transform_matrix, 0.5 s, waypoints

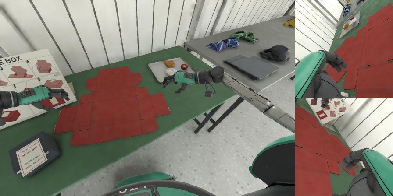R 513 -234 116, 27 32 -91, 40 82 41, 61, tips 15 9 125, 24 84 125, 6 85 125, -10 40 66, -21 39 60. L 517 324 116, 26 -24 -94, -44 83 -33, 64, tips 15 -8 125, 24 -87 125, 6 -87 125, -10 -40 66, -21 -40 59. Base. Head -11 46. Camera 112 -16 559, 62 -14 -77, -20 -98 2
right matrix: -0.875 0.401 0.271 0.513 0.475 0.819 0.322 -0.234 -0.093 0.410 -0.907 0.116; gripper: 0.061; thumb: 0.015 0.009 0.125; index: 0.024 0.084 0.125; middle: 0.006 0.085 0.125; ring: -0.010 0.040 0.066; little: -0.021 0.039 0.060
left matrix: -0.860 -0.441 0.258 0.517 -0.499 0.834 -0.235 0.324 -0.111 -0.331 -0.937 0.116; gripper: 0.064; thumb: 0.015 -0.008 0.125; index: 0.024 -0.087 0.125; middle: 0.006 -0.087 0.125; ring: -0.010 -0.040 0.066; little: -0.021 -0.040 0.059
base: 0.000 0.000 0.000
head: -0.199 0.800

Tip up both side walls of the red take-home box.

right matrix: -0.946 0.174 0.274 0.528 0.277 0.872 0.404 -0.213 -0.168 0.458 -0.873 0.061; gripper: 0.051; thumb: 0.015 0.015 0.125; index: 0.024 0.079 0.125; middle: 0.006 0.079 0.125; ring: -0.010 0.039 0.066
left matrix: -0.941 -0.193 0.278 0.525 -0.294 0.872 -0.390 0.374 -0.167 -0.449 -0.878 0.058; gripper: 0.053; thumb: 0.014 -0.011 0.125; index: 0.024 -0.082 0.125; middle: 0.006 -0.082 0.125; ring: -0.010 -0.040 0.067
